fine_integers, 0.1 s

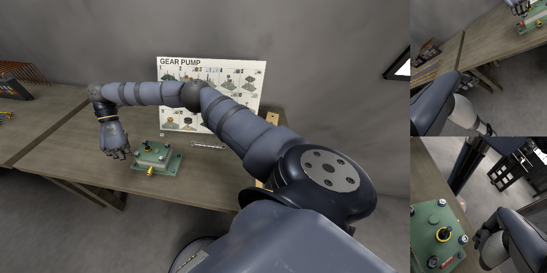R 529 -48 972, 0 0 -100, -92 40 0, 0, tips 21 44 80, 17 48 125, 6 43 74, -10 40 66, -22 38 59. L 400 399 1093, 0 0 -100, -87 50 0, 96, tips 15 12 123, 21 -106 124, 4 -106 125, -13 -107 122, -28 -104 102. Base. Head -42 48. Camera 109 -52 1416, 50 -45 -74, -67 -74 0
52910,-4815,97223,-17225,26257,-14,0,2130,4415,8020,1719,4778,12453,575,4345,7442,-1022,3988,6629,-2245,3838,5936,40017,39907,109340,-15759,27176,-52,9600,1509,1201,12308,2107,-10567,12423,402,-10620,12530,-1251,-10690,12154,-2811,-10438,10222,0,0,0,-7320,8379

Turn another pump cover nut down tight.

52946,-4806,96662,-17426,26115,16,0,2128,4425,8027,1705,4855,12464,573,4347,7436,-1026,3975,6620,-2244,3838,5974,39990,39862,109351,-15759,27177,-50,9600,1509,1201,12308,2107,-10565,12424,401,-10619,12530,-1251,-10691,12154,-2811,-10437,10222,-8,0,0,-7312,8381
